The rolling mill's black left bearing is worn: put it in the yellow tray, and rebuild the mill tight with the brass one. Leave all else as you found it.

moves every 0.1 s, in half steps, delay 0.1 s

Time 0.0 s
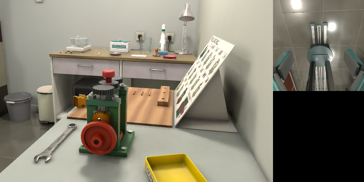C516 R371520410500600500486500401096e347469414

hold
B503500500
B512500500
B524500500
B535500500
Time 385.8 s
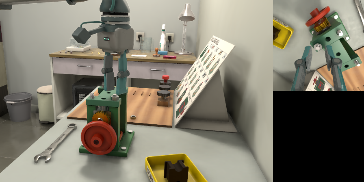C516 R482537396500600500422500563027e458484398

R502482585500406500500
R501498600500388500500
R502504607500380500500
R501506612500376500500
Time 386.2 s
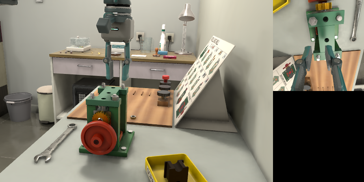C516 R483534410500600500401500512027e458479410

R503510611500376500500
R502522606500380500500
R503538597500388500500
R502566583502406500500
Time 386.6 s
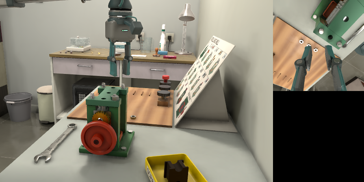C516 R483536429500600499418500442027e458481427

R501590569502422500500
R501608559502432500500
R500612553500438500500
R501608549500444500500
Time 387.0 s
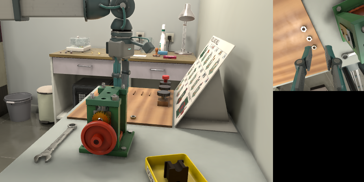C516 R483552441500600500454500411027e458493438

R501596545500452500500
R500574533500462500500
R500552522500474500500
R500528512500486500500
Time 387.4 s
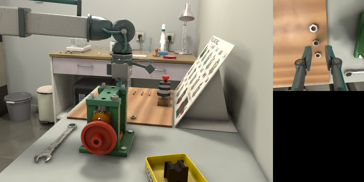C516 R484568449500600500481500402027e459508445

hold
hold
hold
R500512500
R500526500500498500500
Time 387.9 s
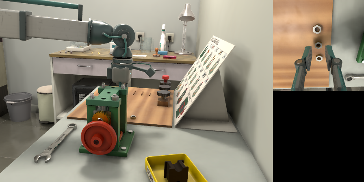C516 R484570450500600500485500401027e459511446

R500536500
R500536500
R500526500
hold
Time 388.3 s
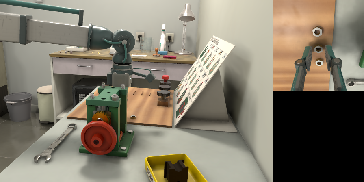C516 R484575450500600500486500401027e459515446

hold
hold
R500500500500500500473
hold
hold
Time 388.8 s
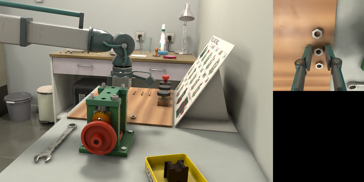C516 R484577450500600500486500401027e459517446

hold
hold
hold
hold
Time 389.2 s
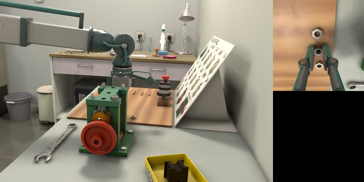C516 R484577450500600500486500401016e459517446

hold
R500482500
R500464498500496500500
R497436493500482500500
R493420483500462500500
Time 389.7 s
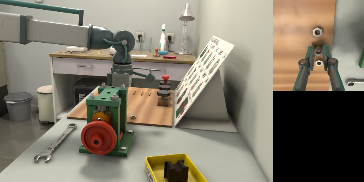C516 R484573450500600500487500401016e459515446

R488410472500432500500
R484406460500406500500
R480404451500384500500
R477402445500372502500
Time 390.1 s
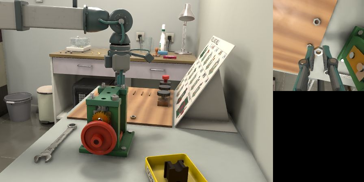C516 R482557444500600500529500404016e457502442

R477404443500366502500
R479410443500364500500
R479422443500364500500
R476434441500364500500
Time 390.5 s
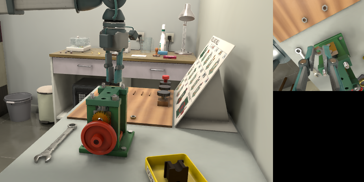C516 R478541435500600500589500454016e453487434

R477448443498366500500
R479464445500372500500
R483486454500388500500
R485508462500410500500
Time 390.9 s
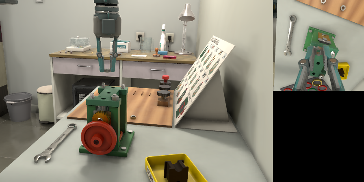C516 R474532425500600500595500530016e449479425

R490528478500442500500
R496536489498470500500
R499528496
hold
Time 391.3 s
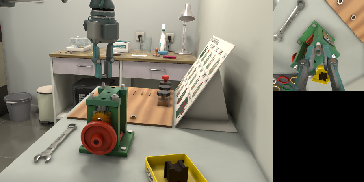C516 R472537421500600500580500560016e447481421

hold
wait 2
R500504500
R500506500
R500508500
